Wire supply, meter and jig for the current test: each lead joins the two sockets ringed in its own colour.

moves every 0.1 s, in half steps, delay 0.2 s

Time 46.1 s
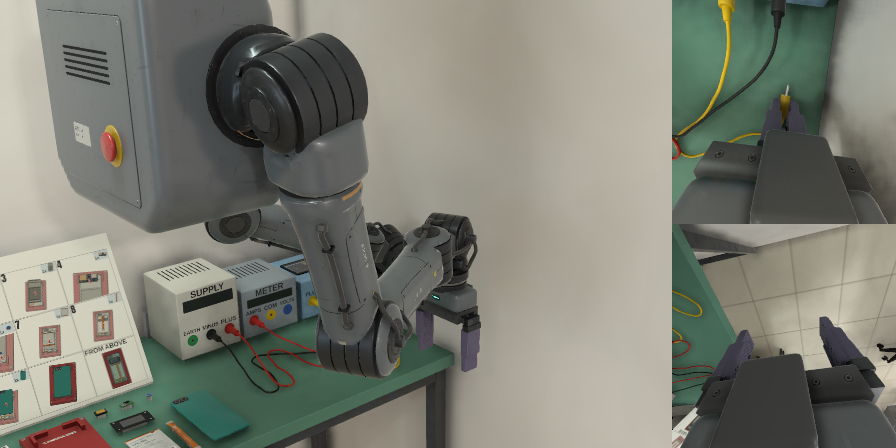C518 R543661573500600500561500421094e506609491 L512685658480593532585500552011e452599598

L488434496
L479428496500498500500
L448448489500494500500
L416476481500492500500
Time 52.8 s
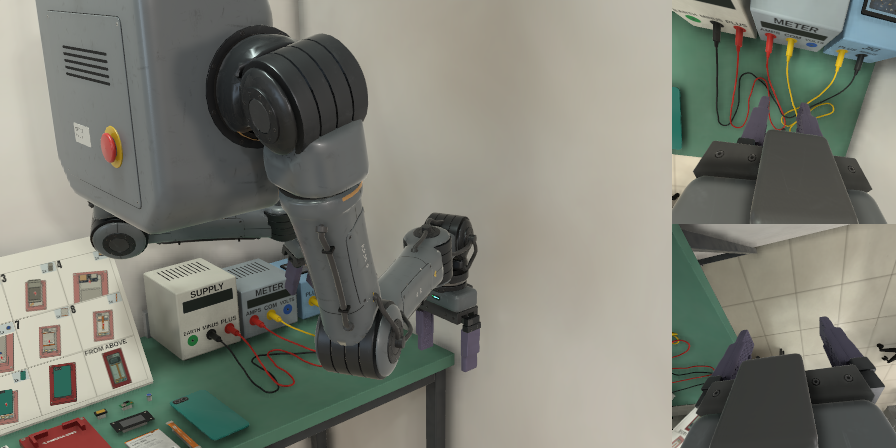C518 R543661573500600500561500421094e506610491 L479651633477592531580500560040e404605599

done
